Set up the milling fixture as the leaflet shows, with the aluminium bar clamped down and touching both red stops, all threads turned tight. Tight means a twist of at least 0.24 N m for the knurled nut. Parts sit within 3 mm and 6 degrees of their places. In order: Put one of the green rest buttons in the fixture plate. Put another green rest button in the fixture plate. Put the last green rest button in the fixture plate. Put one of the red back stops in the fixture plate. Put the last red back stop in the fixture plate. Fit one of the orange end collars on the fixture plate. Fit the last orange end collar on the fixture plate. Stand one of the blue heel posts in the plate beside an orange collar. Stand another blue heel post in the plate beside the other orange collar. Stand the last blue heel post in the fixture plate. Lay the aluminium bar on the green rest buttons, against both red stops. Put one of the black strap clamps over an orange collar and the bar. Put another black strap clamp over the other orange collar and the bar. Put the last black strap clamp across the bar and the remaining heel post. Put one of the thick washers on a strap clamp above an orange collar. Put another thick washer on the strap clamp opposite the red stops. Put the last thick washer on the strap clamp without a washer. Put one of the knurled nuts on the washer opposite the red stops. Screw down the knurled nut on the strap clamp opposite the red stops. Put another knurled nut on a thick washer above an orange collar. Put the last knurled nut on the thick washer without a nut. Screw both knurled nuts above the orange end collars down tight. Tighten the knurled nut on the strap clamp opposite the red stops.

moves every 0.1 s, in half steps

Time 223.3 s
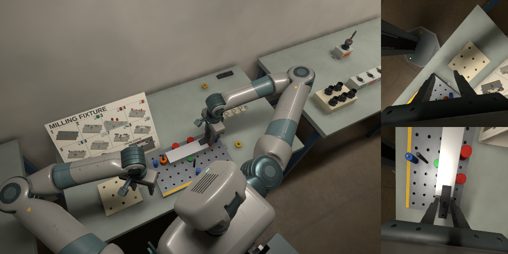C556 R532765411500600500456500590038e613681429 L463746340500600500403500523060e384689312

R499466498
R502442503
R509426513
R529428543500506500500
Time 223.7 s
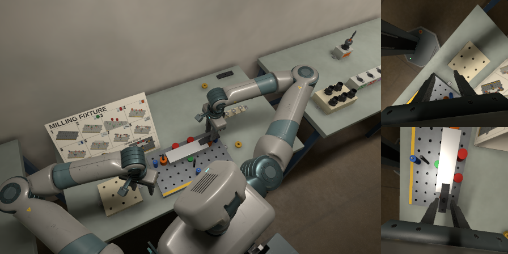C556 R533756413500600500456500590038e615679428 L463746340500600500403500524060e384689312

R550440575500512500500
R570460607499520498500
R582476626499528498503
R588488636502536499500
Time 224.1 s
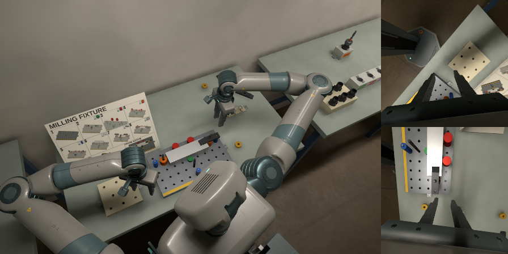C556 R544750430499600499467501594041e627682421 L463746340500600500403500524060e384689313

R591494639502542499500
R591496639502546499500
R590498642503548498500
R590498642503550498500
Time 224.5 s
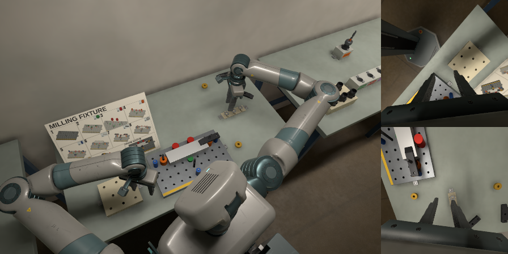C556 R558749453499600499491501600041e634687415 L463746340500600500403500523060e383689312

R590500642503550498503
R592500641503550498500
R592504641503548498500
R589516640503546498500
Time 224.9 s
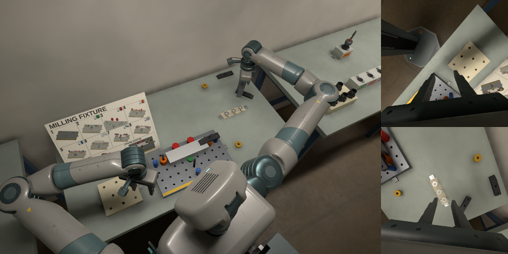C556 R573750476499600499519501598044e634687415 L463746340500600500403500524060e383689312

R586534635503544498500
R576564620503538498500e450486536
R565590601503532498500e450490536
R545600571503524498500e453496534
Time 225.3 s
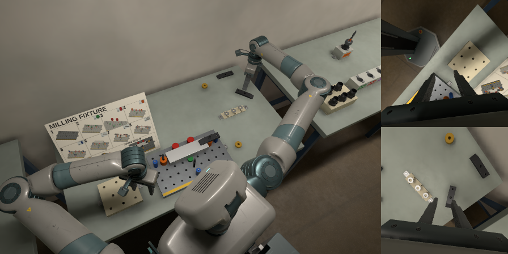C556 R585761495499600498539502592044e628685421 L463746340500600500403500524060e383689312

R529596543
R513576520
R504554507
R500532500
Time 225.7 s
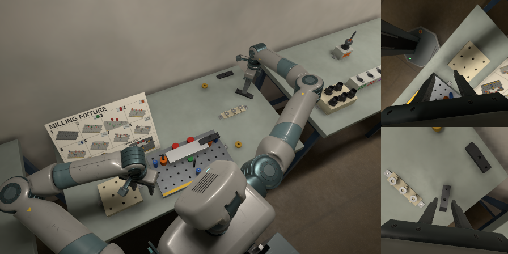C556 R588773499500600499543501590044e623687424 L463746340500600500403500524060e383689312

hold
hold
hold
hold
R501512497
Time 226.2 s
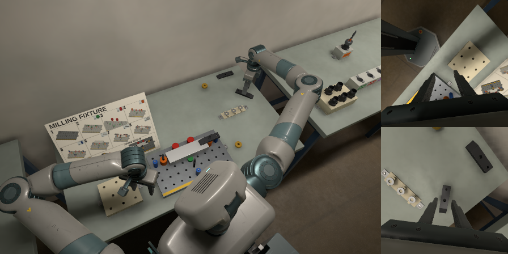C556 R588775499500600500543500590044e623687424 L463746340500600500403500523060e383689312

R501526497502502499500
R501538497
R501536497
R499526498
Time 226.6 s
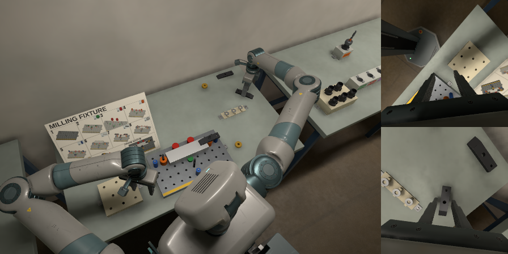C556 R588780499500600500544500590044e622688424 L463746340500600500403500523060e383689312

R499514496
hold
R499500496
R501498497
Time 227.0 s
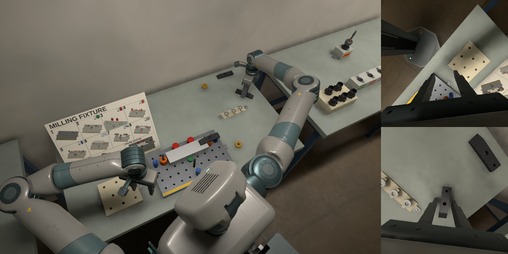C556 R588782499500600500544500590044e622689425 L463746340500600500403500523060e383689312

R501498497500500500460
R501496497500500500460
R501496497500500500473
hold
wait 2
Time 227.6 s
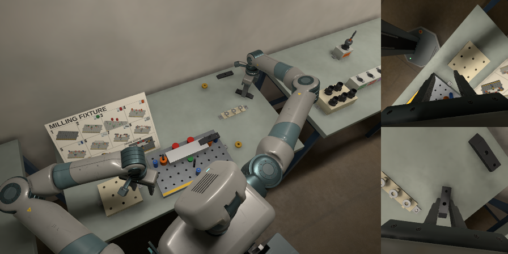C556 R588782499500600500544500590028e622689425 L463746340500600500403500524060e383689312

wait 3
R498494497
hold
hold
R501478497
R499458496
R494420492500498500500
R486386483500496500500
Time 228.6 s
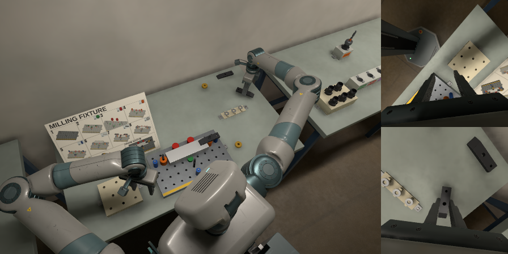C556 R588777499500600500544500590028e623688424 L463746340500600500403500523060e383689312

R469362465500490500500
R452356446500484500500
R428376421500480500500e519480485
R407402401498476501500e512482489
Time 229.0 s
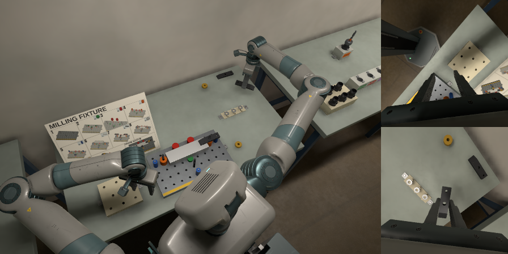C556 R581756492500600501537499593028e628685420 L463746340500600500403500523060e383689312

R393438384497474499500e507484493
R385464375497472499500
R382484370497470499500
R379492367498468501500
